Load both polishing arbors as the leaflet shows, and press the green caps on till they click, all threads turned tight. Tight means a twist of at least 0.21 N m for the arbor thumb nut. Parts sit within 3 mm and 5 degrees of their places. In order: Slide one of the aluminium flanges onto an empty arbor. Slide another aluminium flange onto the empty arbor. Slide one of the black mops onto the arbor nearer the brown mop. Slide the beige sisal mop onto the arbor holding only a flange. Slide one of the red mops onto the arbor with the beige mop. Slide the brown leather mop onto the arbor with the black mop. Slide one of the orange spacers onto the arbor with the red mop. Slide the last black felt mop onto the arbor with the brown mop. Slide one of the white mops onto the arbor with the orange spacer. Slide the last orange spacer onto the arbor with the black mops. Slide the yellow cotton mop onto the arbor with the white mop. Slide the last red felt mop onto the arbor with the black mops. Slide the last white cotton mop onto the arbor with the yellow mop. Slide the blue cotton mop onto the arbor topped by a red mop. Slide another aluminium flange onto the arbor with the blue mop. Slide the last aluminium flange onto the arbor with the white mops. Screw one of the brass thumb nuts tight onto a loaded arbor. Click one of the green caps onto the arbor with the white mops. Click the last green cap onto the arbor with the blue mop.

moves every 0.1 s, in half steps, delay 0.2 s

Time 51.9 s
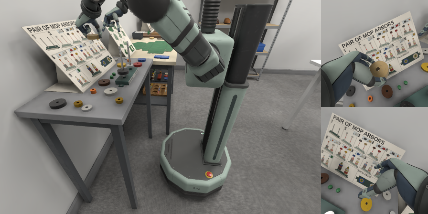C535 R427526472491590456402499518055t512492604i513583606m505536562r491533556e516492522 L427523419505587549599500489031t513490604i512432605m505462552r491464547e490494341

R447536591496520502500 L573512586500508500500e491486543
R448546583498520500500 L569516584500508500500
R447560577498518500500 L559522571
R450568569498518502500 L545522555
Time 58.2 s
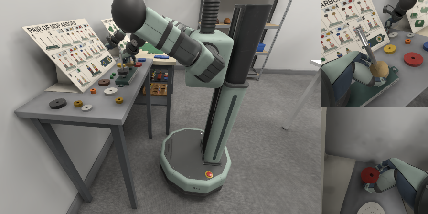C535 R393577511473586457415500553029t513513605i512572606m505537553r491534548e496521525 L453564450510587549598500480030t513490604i512432605m505462552r491464547e477502358

R561442489504482500500r500501499
R573440485506476499500
R581438484506470499500e557476535
R583440484508468497500e558482533
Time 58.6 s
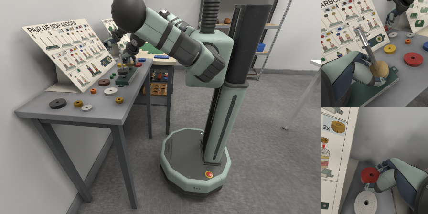C535 R403566510477587457410499544029t513513605i512572606m505537553r491535547e504515530 L453564450510586549598500480030t513490604i512432605m505462552r491464547e477502358

R583444484508466497500
R582448482508464497500
R582448482508464499500
R583450484508466499500
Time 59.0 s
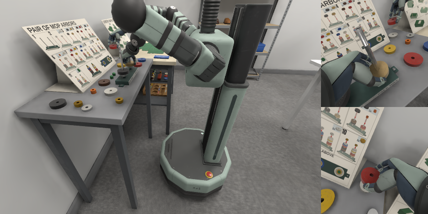C535 R420554507488590458402498522029t513513605i512572606m505537553r491535547e517510537 L453564450510586549598500480030t513490604i512432605m505462552r491464547e477502358

R583450484508466497500
R585450484508466497500
R586450481506466497500
R586448481506468497500
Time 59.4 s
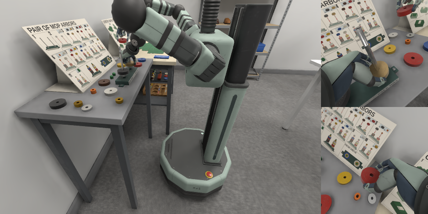C535 R438544504499592461400498497029t513513605i512572606m505537553r491535547e528508541 L453564450510586549598500480030t513490604i512432605m505462552r491464547e477502358

R586448481506472497500
R586450481506476499500e527502507
R577456485504482500500e521508508
R565466488502490498500
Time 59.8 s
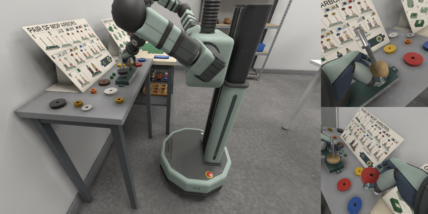C535 R456533501508594466403499475029t513513605i512572606m505537553r491535547e538506543 L453564450510586549598500480030t513490604i512432605m505462552r491464547e477502358

R543476491
R525486493
hold
R504496498
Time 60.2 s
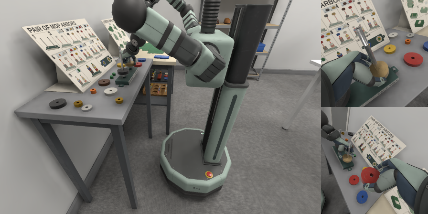C535 R468527499510594468405500469029t513513605i512572606m505537553r491535547e543507544 L453564450510586549598500480030t513490604i512432605m505462552r491464547e477502358

hold
hold
R499488492 Lt499494500i501507500
R496478484 L502500498t500498500i500503500
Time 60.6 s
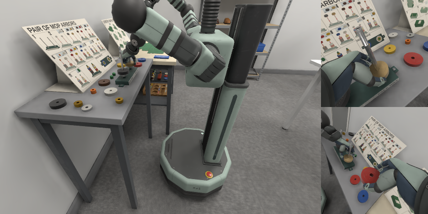C535 R469527499511594468405500469029t513513605i512572606m505537553r491535547e543507544 L453564450510586549598500480030t513490604i512432605m505462552r491464547e477502358

R490476465498502500500 Lt500501500i500499500
R481478446496504498500 L502498496
R473486425492508499500 L502492496t500501500i500499500
R467496409490510497500 L502482496t500501500
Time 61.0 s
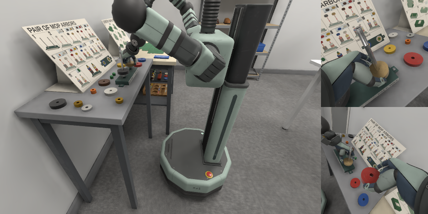C535 R467523494511594467405500470029t513513605i512572606m505537553r491535547e542504542 L453564450510586549598500480032t512491604i512430605m505462552r491464547e477502358

R466506401488512497500 L499464492t500503500i500498500
R466512399486514498500 L497448488500502500500t500507500i500494500m500501503r500501502
R468520399486514498500 L490428481500506500500t500510500i500490500m500501506r500502505e521484471
R470526403488512499500 L483414474500508500500t500510500i500489500m500501507r500502506e524486465
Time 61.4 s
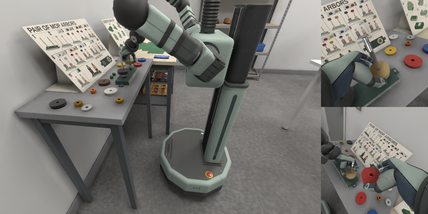C535 R459523475510591459403501477029t513513605i512572606m505537553r491535547e534499537 L453559449511586549598500480035t512494604i512428605m505462552r491464547e478501356

R478530416490508499500 L475406463500510500500t500510499i500490499m500501506r500501505e527486458
R486530435 L468406452500512500500m500500504r500500504e527490458
R495524460498502500500 L457416441500514500500m500500503e523498459
R500514480 L449434432500514500500t500501500r500500502e518506462
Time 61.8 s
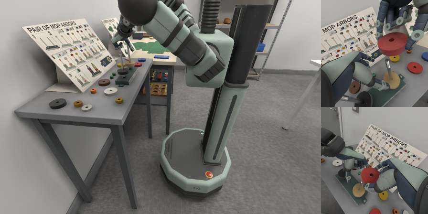C535 R453529455508587451401501485029t513513605i512572606m505537553r491535547e524496532 L449541443514587548596500473053t512505604i512416605m505464560r492466553e484497349

R503506494 L440464423500514500500e508518463
L436498419498514500500
L438536423498514500500
L448564434500514500500
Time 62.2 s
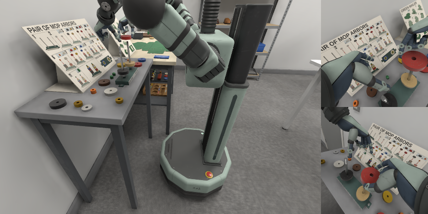C535 R453532452508587451401500485029t513513605i512572606m505537553r491535547e521496530 L437530428519586547593500463056t512508604i512414605m505464562r492466555e488498340

L459588447500514500500
R502498500 L469598461500514500500
L481604476500512502500
L489606489500510502500
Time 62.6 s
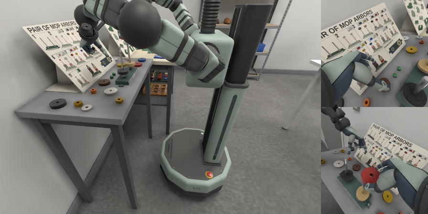C535 R453532451508587451401500485029t513513605i512572606m505537553r491535547e521496530 L426544415524587544589499453056t512507604i512414605m505464562r492466555e486507333

L500594502500506500500e481548494
L507572509e484540498
L507544509
L507522507
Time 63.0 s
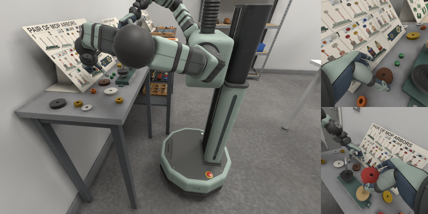C535 R452532452508587451401500485029t513513605i512572606m505537553r491535547e521496530 L424565413526587543585500448056t512507604i512414605m505464562r492466555e482517331

L505508505
hold
hold
hold
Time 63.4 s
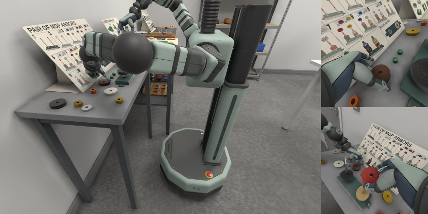C535 R453532452508587451401500485029t513513605i512572606m505537553r491535547e521496530 L425570414526587543585500448056t512507604i512414605m505464562r492466555e481520330

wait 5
R502500502t502509499r500501500
L502498502
hold
R502500500
hold
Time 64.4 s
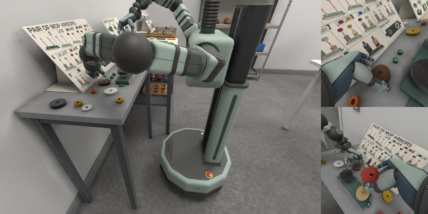C535 R453532452508587451401500485029t514513605i512572606m505537553r491536547e521496530 L425570414526586543586500448056t512507604i512414605m505464562r492466555e481520331

Rt499509499
R506504501
R510508501
R508510501
R504508500
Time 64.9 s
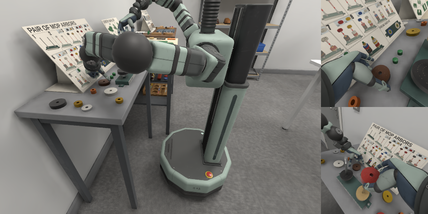C535 R453532452508587451401500485029t513513605i512572606m505537553r491536547e521496530 L425570415526586543586500448056t512507604i512414605m505464562r492466555e481520331

R502510500
R502510500
R502506502
hold
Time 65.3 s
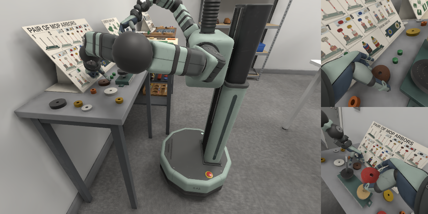C535 R454535452508587451401500485029t513513605i512572606m505537553r491536547e521497531 L425570415526586543586500448056t512507604i512414605m505464562r492466555e481520331

R502500500
hold
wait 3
R502514500 L502514500t500494501i500506501
R502532500 L500528502t500491501i500510501
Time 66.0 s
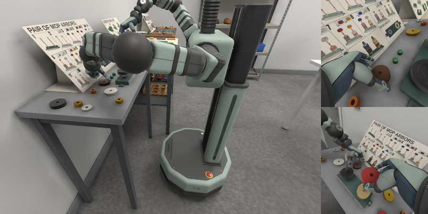C535 R453536452508587451401500485029t513513605i512572606m505537553r491536547e521498531 L425570415526586543586500448056t512507604i512414605m505464562r492466555e481520331

R500550500e483526512 L500530502t500488500i500512500
R500564500 L500522500t500489500i500511500
R502570500 Lt500490500i500511500
R502574500t500511498i501491499 Lt500490500i500506500
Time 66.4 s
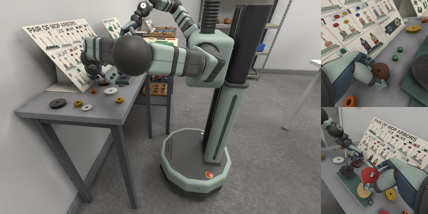C535 R453542452508587451401500485029t513513605i512572606m505537553r491536547e520500532 L425574415526586543586500448043t512499605i512423605m505464562r492466555e480522331

R504580502m500501500 Lt500499500i500501500
R504598502 Lt501495500i501505500m500500499r500500499
R492504501500500500500 Lt501492500i501511500m500500497r500500497
Lt500491499
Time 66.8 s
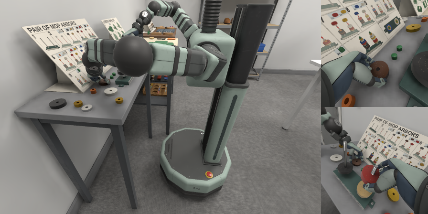C535 R453548452502586450401493486027t513513604i513569605m505537552r491536547e518504535 L425575415526587543586500448034t512492605i512429605m505464562r492466555e480523331

Lt500490499i501510499m500500497
Ri500496500 Lt500489499m500500497r500500498
Lr500500498
R498502500500502496500t500511499i500497500 Lm500500497r500500498
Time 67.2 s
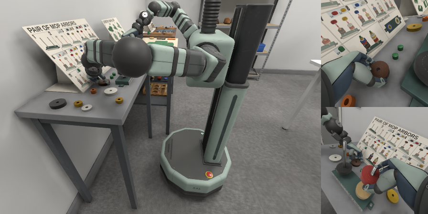C535 R452548452501587450401492485030t513510604i513567605m505538552r491536547e519504534 L424576415526586543586500448032t513492605i513431606m505463559r492466553e480523331

R497502504499502492500t500504500i500499500
R497502508499502490500t500499500i500500499 Lm500500497r500500498
R497502510499502488500i500501500
R497502510501502490500t499500500
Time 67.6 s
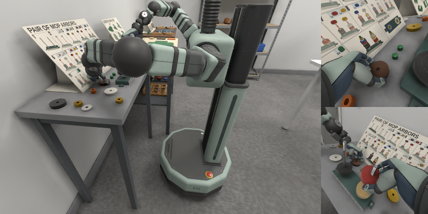C535 R452548452503587450401495485031t513509604i514568606m505538552r491536547e519504534 L425576415526586543586500448031t513491604i513431605m505463556r492466551e480523331

R501502508501500494500t499501500i500501500 Lm500499498r500499498
Rt500499500i500502500
hold
hold
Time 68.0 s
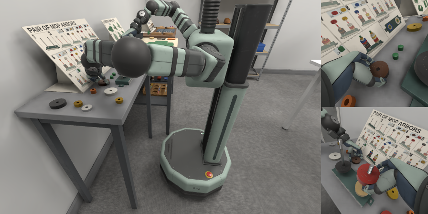C535 R452549454508586450401501486034t513507604i514569605m505538553r491536547e518504534 L424576415526586543586500448031t512491604i513432605m505463554r492466549e480523331

Rm500499502r500499502 Lt501491500r500499499
Rt500501500m500499505r500498505
Rm500498506r500498505
Ri499501500m500499506r500499505
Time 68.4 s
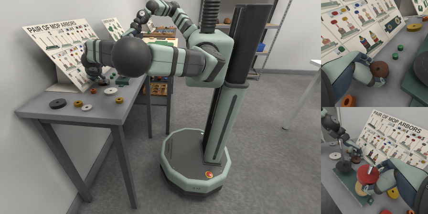C535 R452549454508586450401501486035t513506604i513570605m505538553r491536547e518504534 L424576415526586543586500448031t513491604i513432605m505462552r492465547e480523331

Rm500500504
R502504500m500500502
R502508500m500501502
R502512500
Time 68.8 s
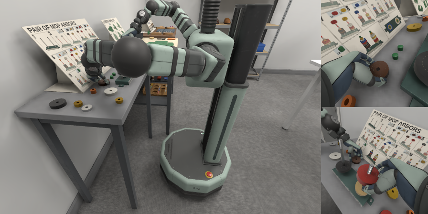C535 R452549454508586450401501486034t513507604i513571605m505536559r491534553e518504534 L424576415526586543586500448031t513491605i513432605m505462552r492464547e480523331

R502514498
R502498500
R504492498
hold
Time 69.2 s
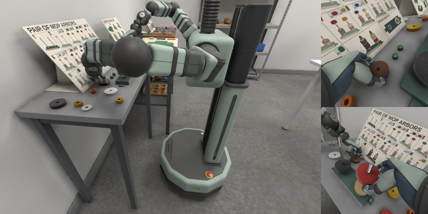C535 R452551454508586450401501486034t513507604i513571605m505537559r491534554e518504534 L424576415526587543586500448031t513491605i513432605m505462552r492464547e480523331

Rm500499500
hold
hold
Ri500499500m500500501r500499502
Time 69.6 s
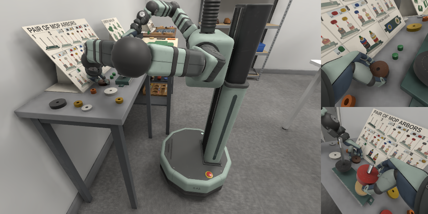C535 R452550454508586450401501486034t513507604i513571605m505537561r491534554e518504534 L424576415526586543586500448031t513491605i513432605m505462552r492464547e480523331

R502500504i500495500
R503500508
R503498510t500501500i500499500m500500501
R503498512t500505500i500498500m500500499r500501499
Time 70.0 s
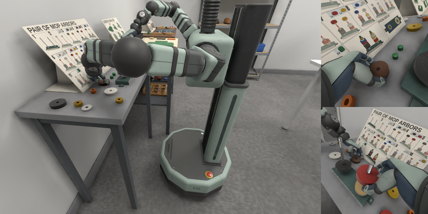C535 R452550454508586450401501486034t513507604i513570605m505536562r491534555e518504534 L424576415526586543586500448031t513491605i513432605m505462552r492464547e480523331

R503502510t500502500m500500501r500501500
R502508504t500505500
R502510500i500497500m500500499r500499500
R502510500t500502500i500499500m500501500r500499500
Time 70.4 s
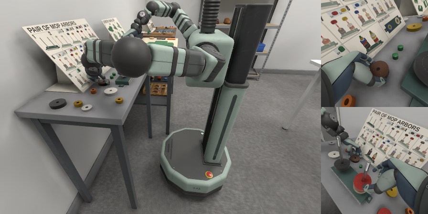C535 R452550456508586450401501486029t513510604i513567605m505536562r491534555e520505536 L424576415526586543586500448031t513491605i513432605m505462552r492464547e480523331

R502510500t500502500i500498500m500500499
R502512500t500501500i500501500m500500501
R502512500
R502510500
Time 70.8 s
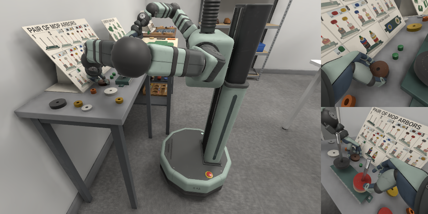C535 R452552456508586450401501486026t513512604i513565605m505537562r491533555e519506536 L424576415526586543586500448031t513491605i513432605m505462552r492464547e480523331

R502510500
R502510500
R502510502
R502510502
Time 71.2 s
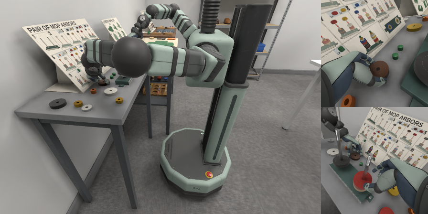C535 R452555456508586450401501486025t513513604i513566605m505537562r491533555e519507536 L424576415526586543586500448031t513491605i513432605m505462552r492464547e480523331

R502510500
R502510500
R502512500
R502512500
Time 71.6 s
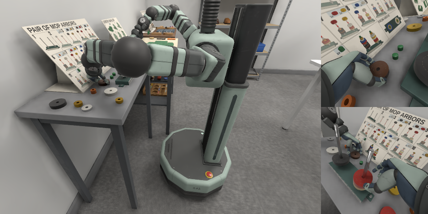C535 R452557456508586450401501486025t513513604i513566605m505537563r491533555e518508537 L424576415526586543586500448031t513491605i513432605m505462552r492464547e480523331

R502510500
R502510500
R502510500
R502512500t499500500
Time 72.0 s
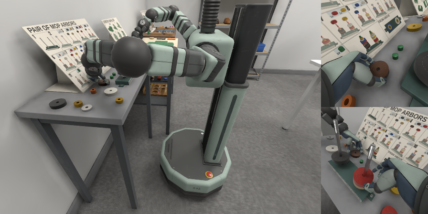C535 R452560456508586450401501486025t513513604i513566605m505537563r491533555e518509537 L424576415526586543586500448031t513491605i513432605m505462552r492464547e480523331

R502510498
Ri500499500
hold
hold
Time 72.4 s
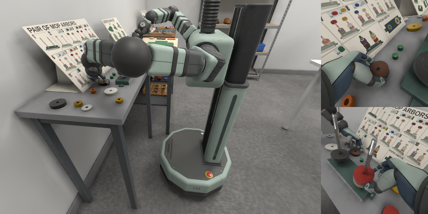C535 R452562456508586450401501486026t513513604i513566605m505537563r491533555e517510537 L424576415526586543586500448031t513491605i513432605m505462552r492464547e480523331

R500494516t500497501i500502500 L502486500
R494490537t500493501i500506500 L502472500
R489490560500496500500t500490500i500510500 L504452502
R485496578500492500500t500489500i500511500 L506436501
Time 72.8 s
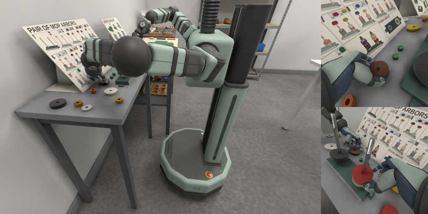C535 R452562459508586450401501486028t512511605i512567605m505537563r491533555e518510538 L424574415526586543586500448031t513491605i513432605m505462552r492464547e480522331

R480500587500490500500t500490500i500510500 L510418501
R481506589500488502500 L514406502
R480510587500488502500 L521402504
R480514587500488500500 L529404503
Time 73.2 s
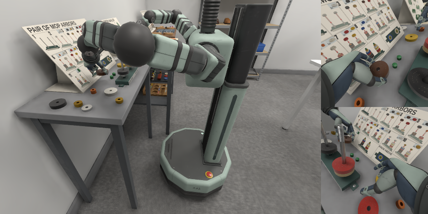C535 R448562475511586451402501480047t512499605i512580606m505537563r491533555e524515543 L426560415526587543586500448031t513491605i513432605m505462552r492464547e482516331

R480518585500488500500e497520506 L537406504500502500500t502491499r500499500
R480522581500490502500 L543412507e519468504
R483530573502492502500 L556418509
R487532558 L568432512
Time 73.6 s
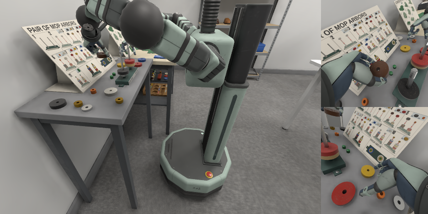C535 R443565494515586451404501471050t512497605i512581605m505537563r491533555e527519546 L432539416526587543585500448031t513491605i513432605m505462552r492464547e487507332

R494526533 L570460514
R499518512500500500500 L564488514
R500508502 L542504511
L519508508
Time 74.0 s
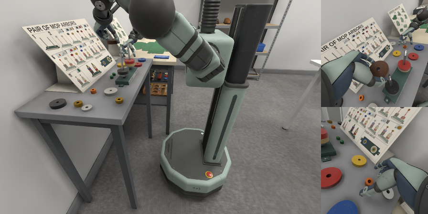C535 R441572504516586452405500469050t512497605i512581605m505537563r491533555e526522546 L446529419526587542585500448031t514491604i513431605m505462552r492463547e492501330

L506506503
Lt499491499
hold
hold
